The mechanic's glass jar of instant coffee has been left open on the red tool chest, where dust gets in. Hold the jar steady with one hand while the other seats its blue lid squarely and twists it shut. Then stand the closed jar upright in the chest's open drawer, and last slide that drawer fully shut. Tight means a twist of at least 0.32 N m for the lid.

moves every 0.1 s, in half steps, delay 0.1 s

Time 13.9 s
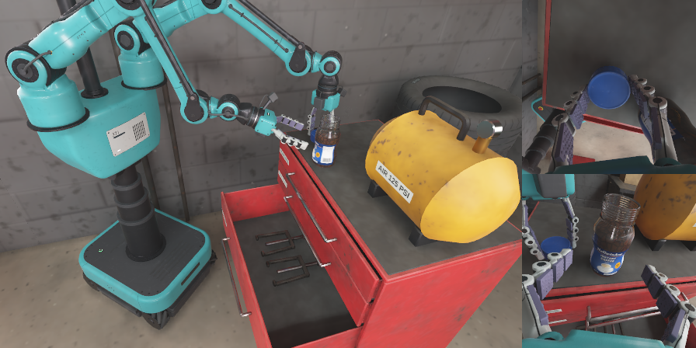C537 R537628473593537501501500400109e422527472 L557641503500600500575500434064e464534528

L497350497500450500500
L497342483499440499500
L497346463500432497500
L496374425501420499500
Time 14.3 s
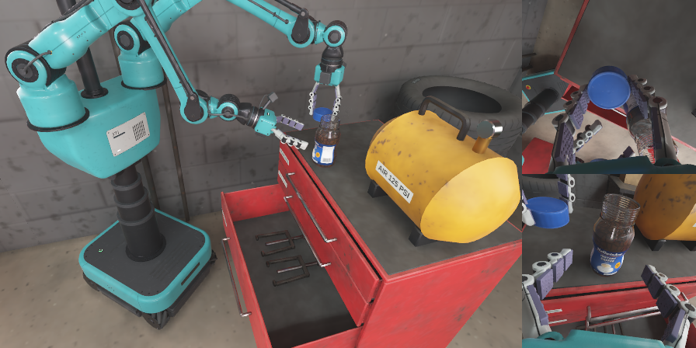C537 R537628473593537501501500400109e422527472 L557617502499600500591500457064e459523529

R497496497 L496406394500414500500
L497440376500416500500
L497462378499424499500
L496478402499442499500
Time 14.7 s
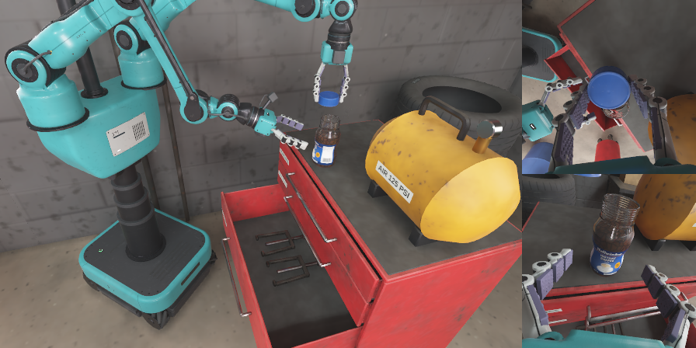C537 R537628472593537500501500400109e422527472 L557600487499600501600501505064e457524524

L496486431499458499500
L494490460499476499500
L496494482
hold
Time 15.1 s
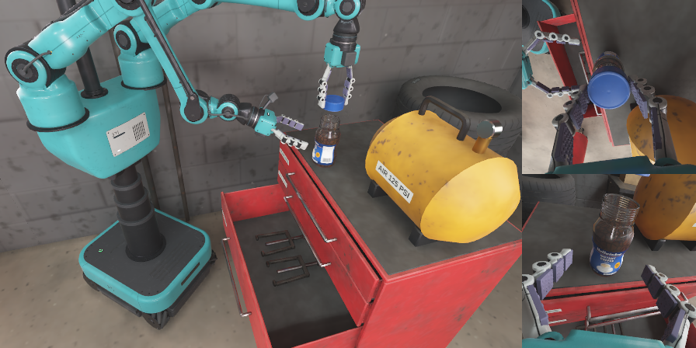C537 R537628472593537501501500400109e422527472 L557597473500600500594500533064e459531517

R497496500
hold
hold
R508502500
R524508499
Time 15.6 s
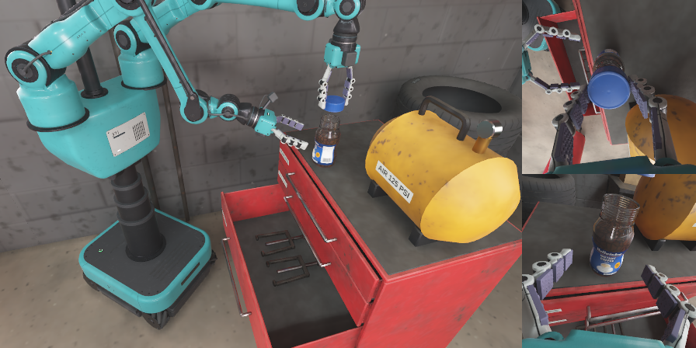C537 R537628472593537500501500400109e422527472 L557597472500600500594500534064e459531517

R547516499
R564522499
R572526498
R571526500
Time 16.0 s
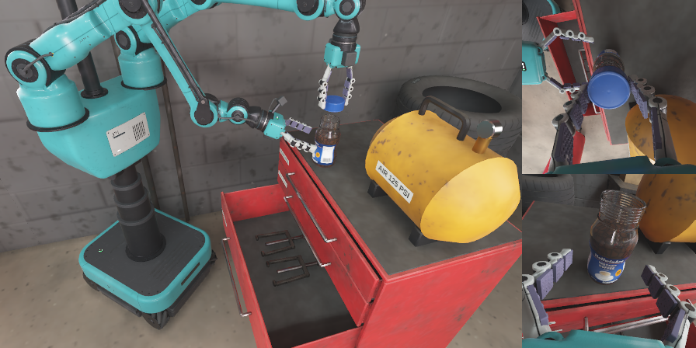C537 R546631472593538501501500400109e424532472 L557597472500600500594500534064e459531517

R558522499
R542514500
R523506500
hold
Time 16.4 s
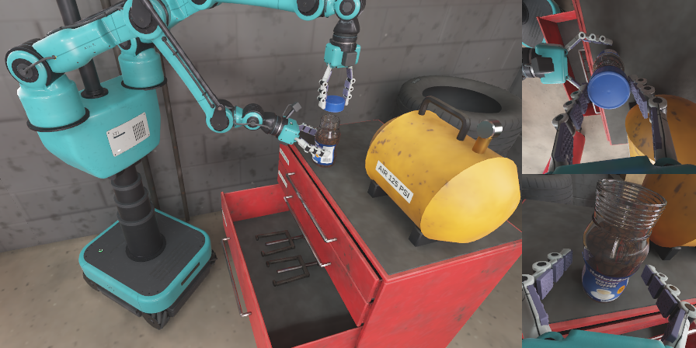C537 R556635472593538501501500400109e428541472 L557597472500600500594500534064e459531517

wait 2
R497496500500500500460
R497496500500500500460
R497496500500500500460
hold
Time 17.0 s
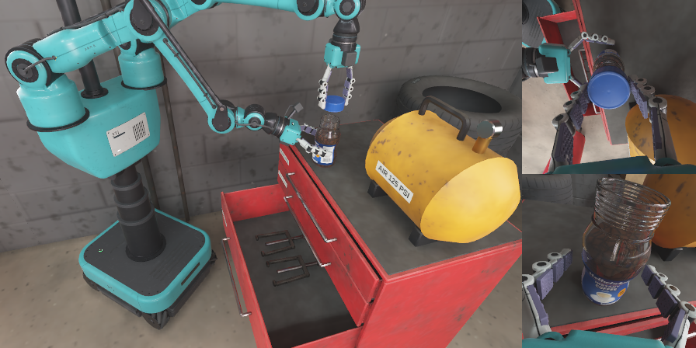C537 R557636472593538501501500400109e428542472 L557597472500600500594500534064e459531517

R496496499500500500460
R497498500500500500460
R499498499500500500490
R500498500500500500490
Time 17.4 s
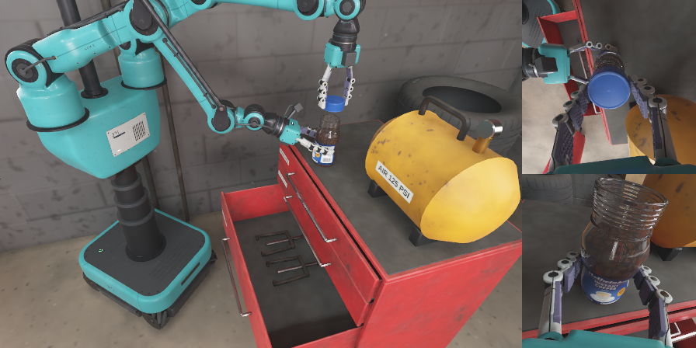C537 R557636472593537501501500400075e428541472 L557597472500600500594500534064e459531517

R500498500500500500490
hold
L496504499
L496518499
L496530499
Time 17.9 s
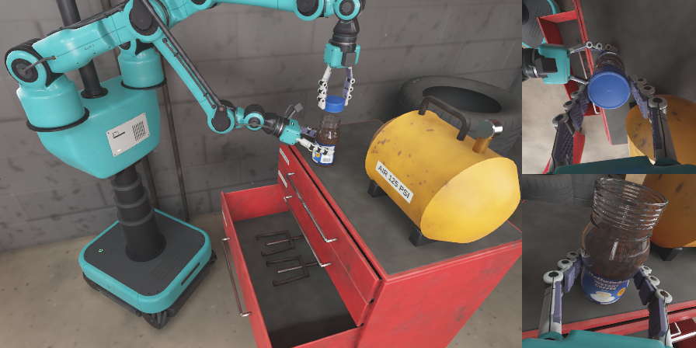C537 R557636472593538501501500400074e428542472 L557597472500600500594500534064e459531517

L497534500
L497526500
L497514500
hold
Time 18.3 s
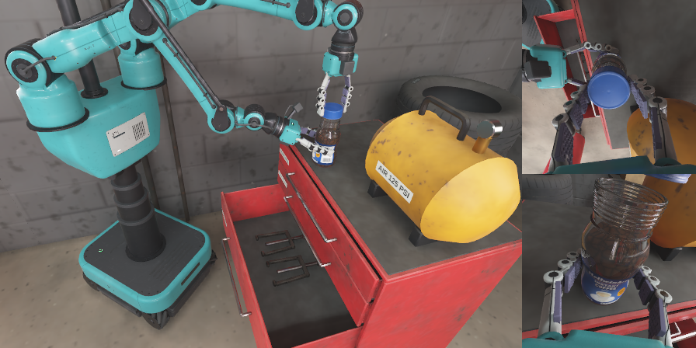C537 R557636472593538501501500400074e428542472 L557603472500600500594500534064e459531517

hold
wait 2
L499500499
L499504499
L499508499
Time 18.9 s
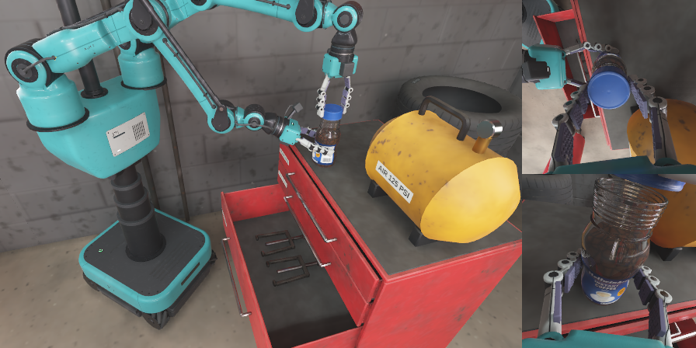C537 R557636472593537501501500400074e428542472 L557604472500600500594500534064e459531517

L497510500
L497512500
L497512500
L497510500
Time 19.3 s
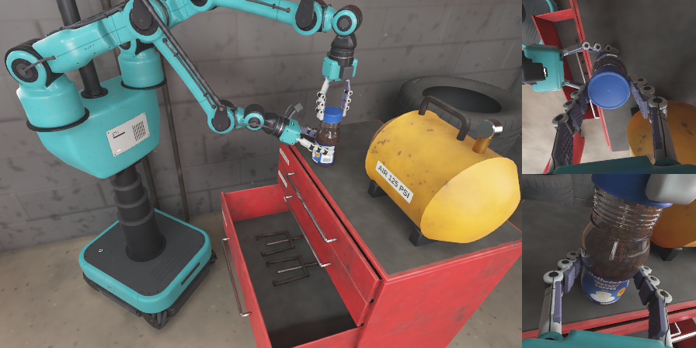C537 R557636472593537501501500400074e428542472 L557606472500600500594500534064e459532517

L497510500
L497510500
L499510499
L499510499
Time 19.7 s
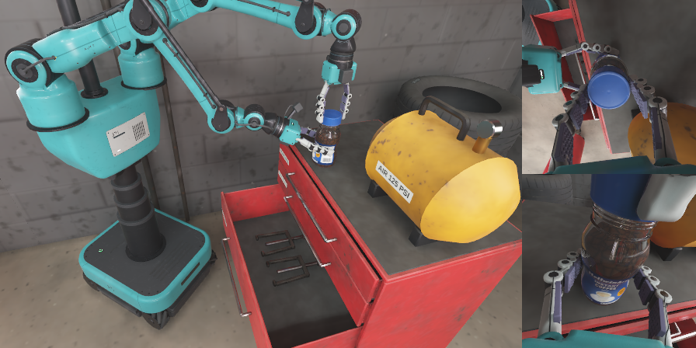C537 R557636472593537501501500400074e428542472 L557609472500600500594500534064e459532517

L497510500
L496512499
L496510499
R497496500 L497496500
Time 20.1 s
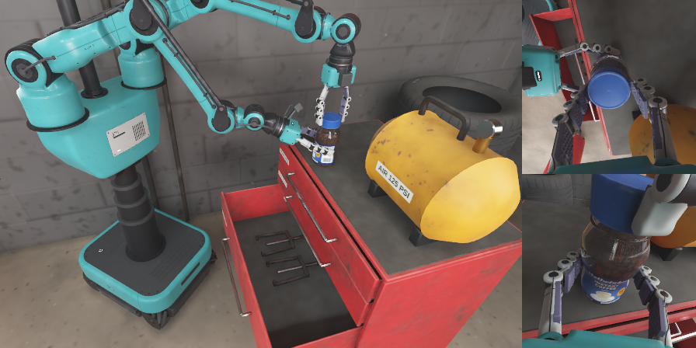C537 R557636472593537501501500400074e428542472 L557611472499600500594501534064e460533517

hold
hold
hold
hold
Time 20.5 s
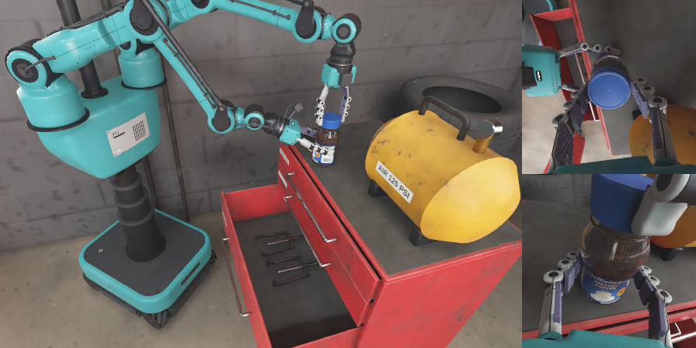C537 R557636472593538501501500400074e428541472 L557611472499600500594501534064e460533517

hold
L499496499
L499498499501514499500
L499498499501534499500
L499500499500560497500
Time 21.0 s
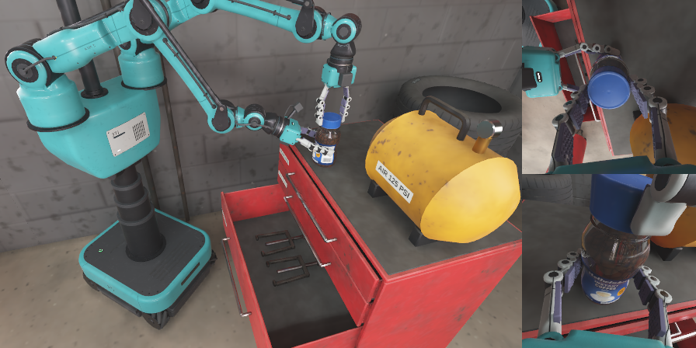C537 R557636472593538501501500400074e428541472 L557611472499600500595501531064e460533517

L497500500500584497500
L497500500500602497500
L499500499500616497500
L499500499499622499500
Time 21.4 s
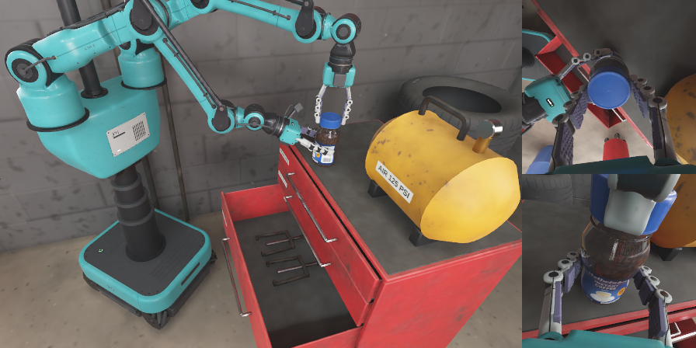C537 R557636472593537500500500400074e428542472 L557611472499600500598501481064e460533516

L499498499499624499500
L499498499499624499500
L497498497499624499500
L496498499499624499500
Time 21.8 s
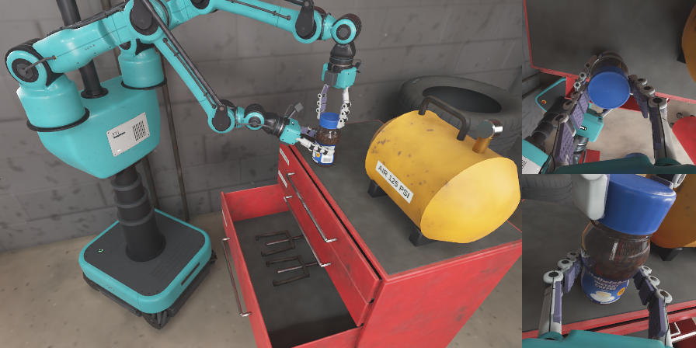C537 R557636472593538500500500400074e428541472 L557611472500600501560501420064e460534516

L496500499497624500500
L496500499497624500500
L497498500499624501500
L496498499499624501500
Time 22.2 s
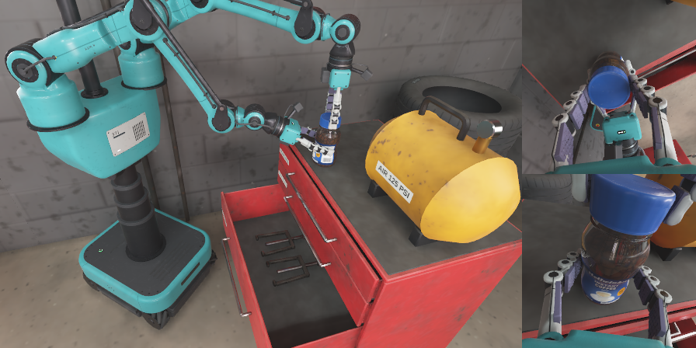C537 R557636472593538500500500400074e428541472 L557611472501600501489501401064e459533516

L496498499499624501500
L496500499499624501500
L497498500499626504500
L497498500499626504500
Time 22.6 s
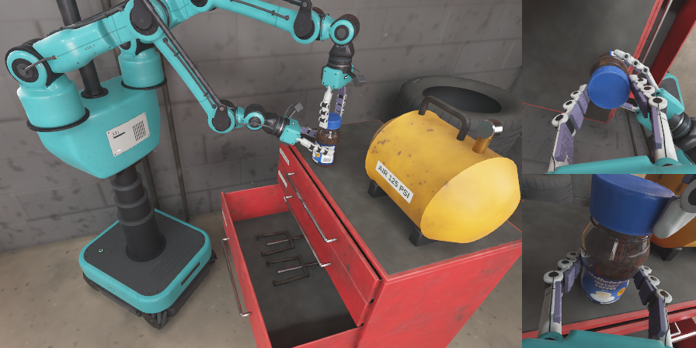C537 R557636472593538500500500400074e428541472 L557611472502600501425501434064e459532516

L497498500500624503500
L494498500500624503500
L494500500500622503500
L496498501501616504500
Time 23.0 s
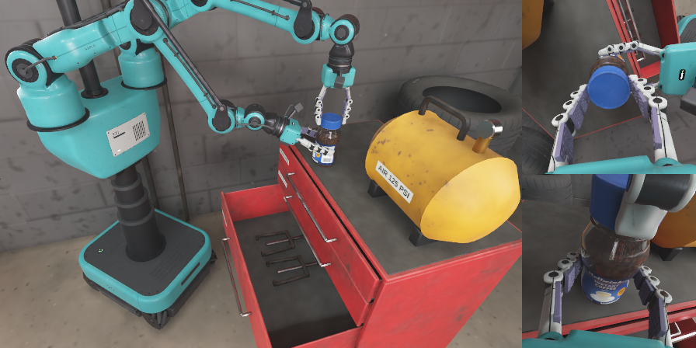C537 R557636472593538500500500400074e428541472 L557611472502600500400502503064e459532517

L496498501503608503500
L497500500503596503500
L497500500503582503500
L497498500503568503500
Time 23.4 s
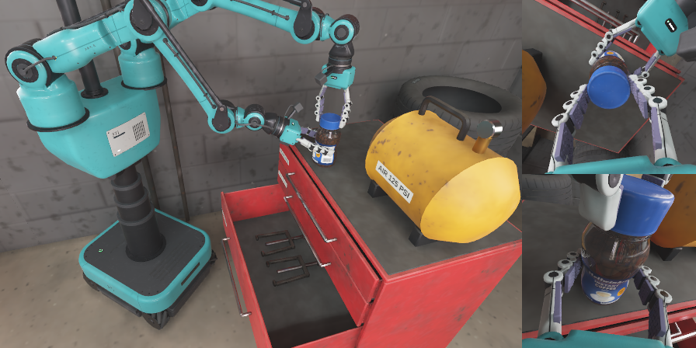C537 R557636472593538500500500400074e428542472 L557612472501600499421502561064e459532517

L497498500503556503500
L496500501503546503500
L496500501504540501500
L496498501504536501500
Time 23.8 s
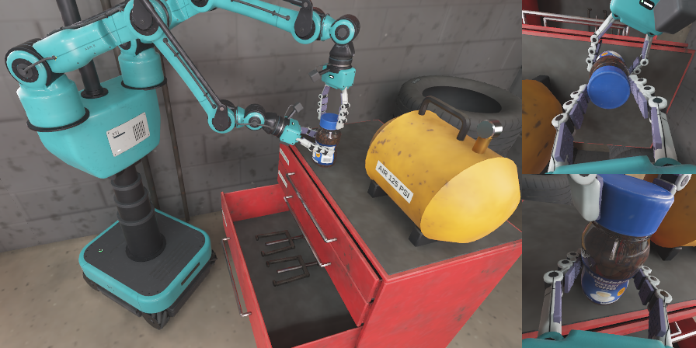C537 R557636472593538500500500400074e428542472 L557612472501600498445502583064e459532517

L497498500504530501500
L497500500504522501500
L497500500504514501500
L497500500504510501500
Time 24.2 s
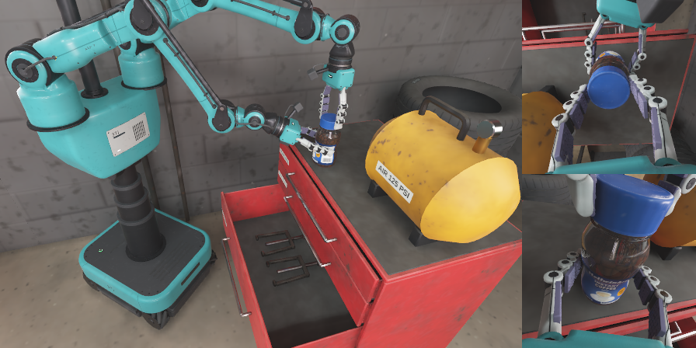C537 R557636472593538500499500400074e428542472 L557612472501600498458502591064e459532517

L497498500504510501500
hold
L497498500504508501500
hold
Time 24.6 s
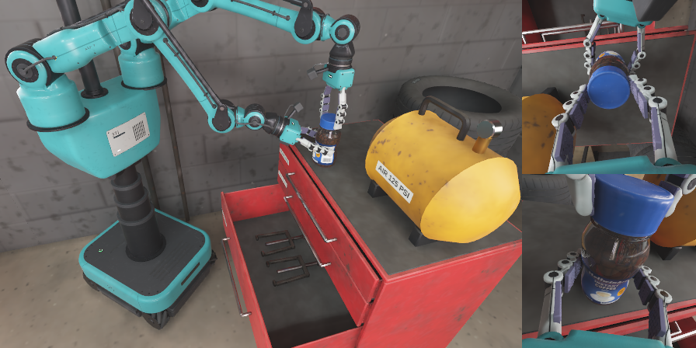C537 R557636472593538499499501400074e428542472 L557612472500600498461502592064e459532517

hold
hold
R497496500499496499534
hold
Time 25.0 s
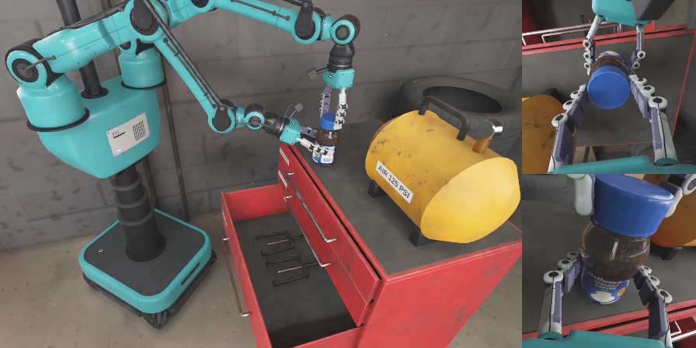C537 R557636472593538499499501400074e428542472 L557612472500600499462501592064e460533517

hold
R497496500500498500500
hold
hold
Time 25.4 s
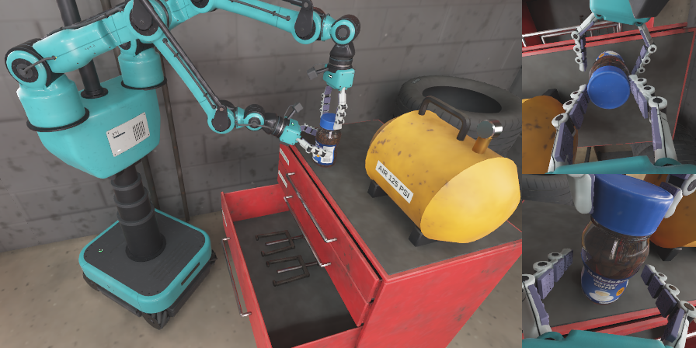C537 R557636472593537501500500400108e428542472 L557612472500600499464501593064e460533517

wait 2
R492494500
R477488500500500503500
R458476500500500506500
R426460500500500511500
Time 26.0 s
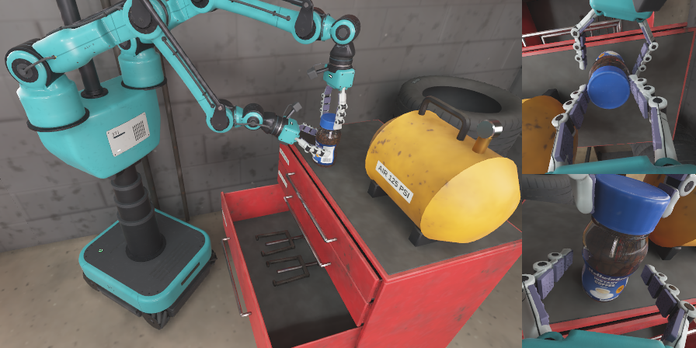C537 R555635472592538501501500400108e428540471 L557612472500600499464501593064e460533517

R398446494500502514500 L496494501
R373438478501506518500 L496478501
R363436454500512520500 L486460503503496500500
R363440422501518518500 L460442509500486500500
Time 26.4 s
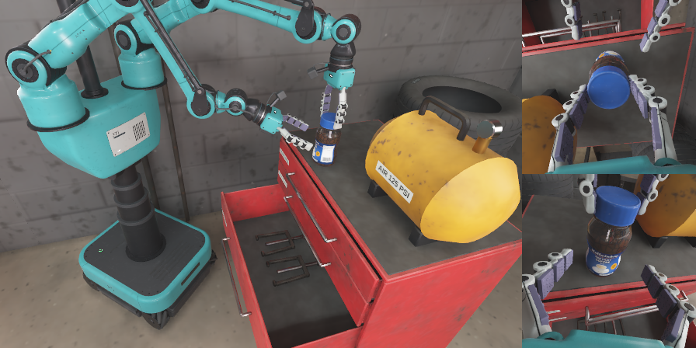C537 R538626470589546499499500400108e420525471 L557611473500600500463500593064e460533517

R366444400501524516500 L425440521500474500500
R370450384501530516500 L384454537500458500500
R373452381501532516500 L354476547500446500500
R374454380503532514500 L339490554501438501500
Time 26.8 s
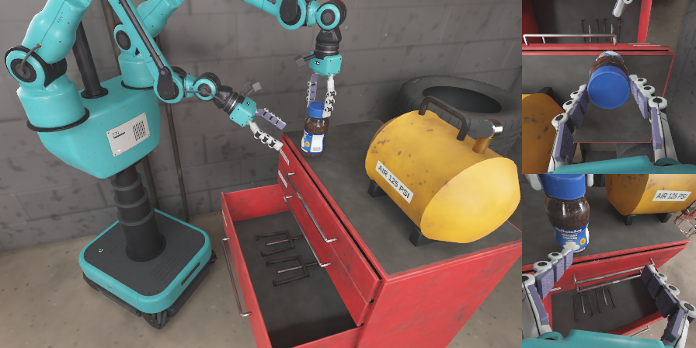C537 R515618453583555488485501401108e406508467 L544603476501600500448501585064e451518520

R374454380503532514500 L333500554501436501500
R375454379503532514500 L333506554500434503500
R375454379503532514500 L337520553500432503500
R374454380506532514500 L349546550500428503500
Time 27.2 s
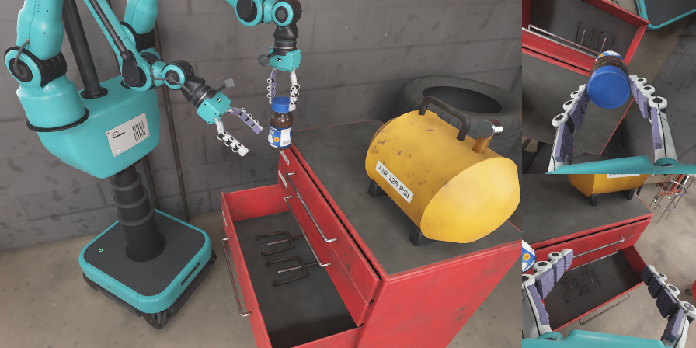C537 R494610433574562475467500406108e390497462 L516604486501600499419501559064e431499528

R374454380506532514500 L367576543500424503500
R374454380506532511500 L400612533501426501500
R375454379506532511500 L434638521501430501500
R377454380507532513500 L465654510501436501500
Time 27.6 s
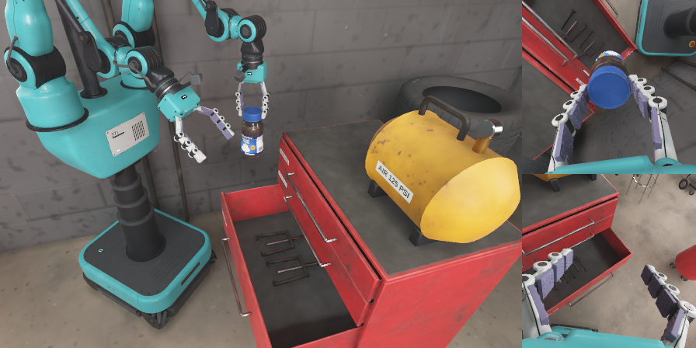C537 R473602412564569465451501413108e372489461 L494620493501600500402501519064e422493531

R377454380507532513500 L484658504500442503500
R374454383507532513500 L494648503500450503500
R373452381506532511500 L497628503500458500500
R371452383507532510500 L497594503500468500500
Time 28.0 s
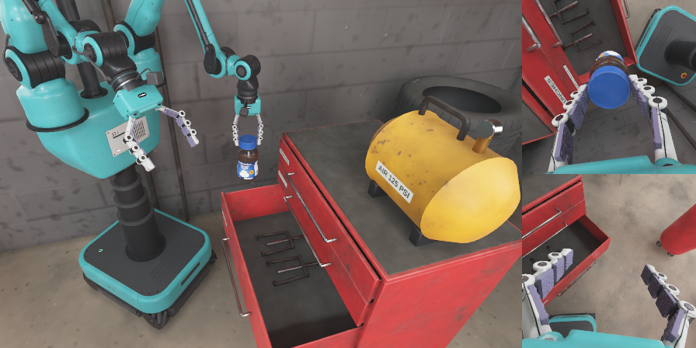C537 R452595392551575459436501423108e356485464 L491648493500600500401500485064e439506522

R375452384507532510500 L496560501500478500500
R384456393507530510500 L497528500
R398462407506526508500
R422470428504520507500 L499498501500498500500
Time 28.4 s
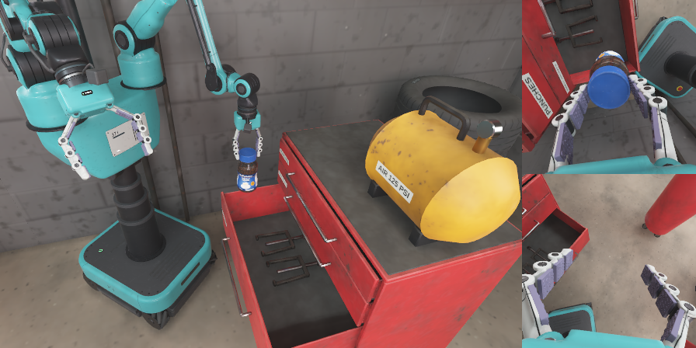C537 R432588373540580455424501435108e348484468 L491659493500600500404500473064e448516517

R445478451503514506500
R470486473
hold
hold
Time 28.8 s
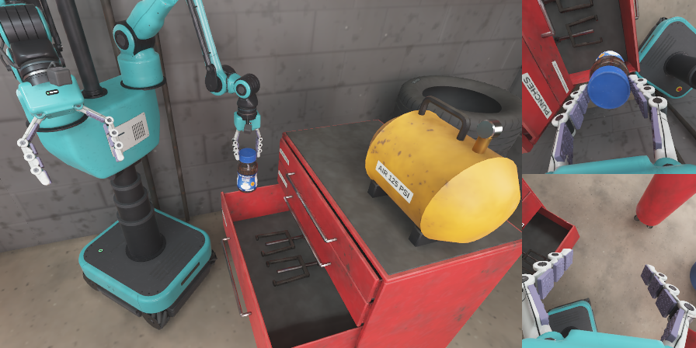C537 R424585364534582454420501441108e348484468 L491659493500600500404500472064e448516517

hold
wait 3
R497496503 L500494503
hold
hold
